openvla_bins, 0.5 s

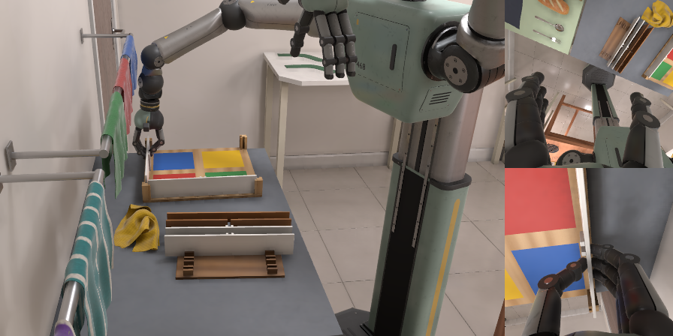R -338 -54 1735, -12 90 42, -98 -5 -18, 0, tips 0 -9 144, 23 8 146, 0 9 146, -23 9 146. L 117 -200 979, -2 90 44, -45 -40 80, 126, tips 0 76 145, 23 -74 147, 0 -74 147, -23 -74 147. Base. Camera 800, 3 -90 -44

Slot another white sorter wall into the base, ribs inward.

128 134 131 128 128 128 0 128 128 128 128 128 128 128 128 128 128 128 128 128 128 128 128 128 128 255 128 128 128 128 128 128 128 128 128 128 128 128 128 128 128
